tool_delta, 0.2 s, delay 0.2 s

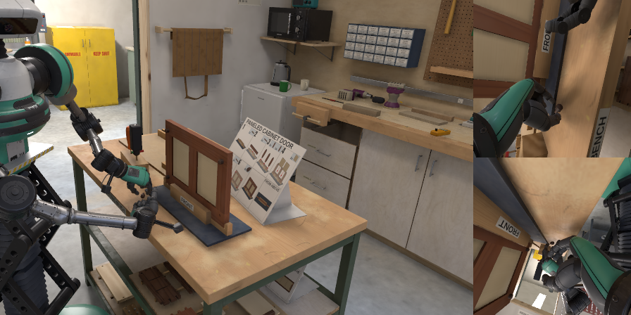R -247 607 1154, -1 -38 93, -29 89 36, 40, tips 15 20 124, 24 74 125, 6 74 126, -10 40 66, -21 39 60. L -320 675 1306, 0 84 54, -100 5 -8, 13, tips 15 -27 124, 15 -66 125, 6 -43 74, -10 -40 66, -22 -39 60. Base. Camera 700, 2 37 93, 100 -6 0

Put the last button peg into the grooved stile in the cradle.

R500500500500500500501t500500500i500500500m500501500r500500500l500500499 L503500502501474500501t500499500m500500500r500500500l500500500 B500500500
